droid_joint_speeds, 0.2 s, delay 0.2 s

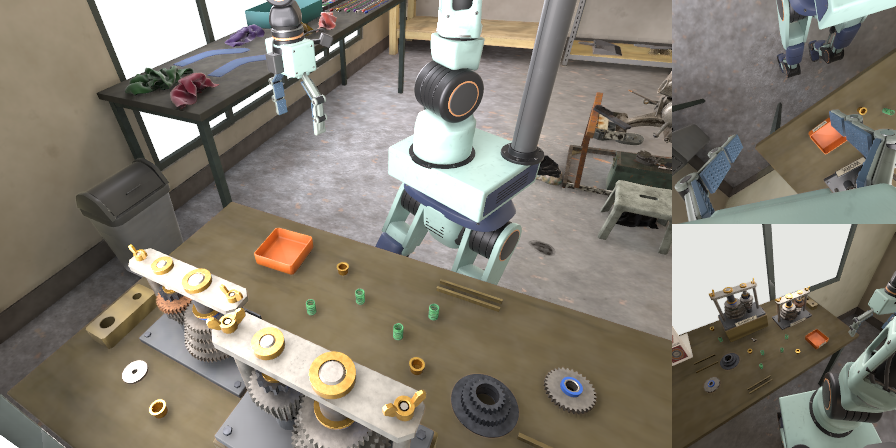R joints 16 -5 -28 125 -3 59 -43, 256 -232 232, 0 0 -100, 0 100 0, 138. Torso joints 405. Base. Camera 718 512 649, -45 -62 -64, -77 63 -7

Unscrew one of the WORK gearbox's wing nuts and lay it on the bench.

[0.01, 0.00, -0.01, 0.00, 0.00, 0.00, -0.01, 0.00, 0.000, 0.039, -0.163, 0.36]
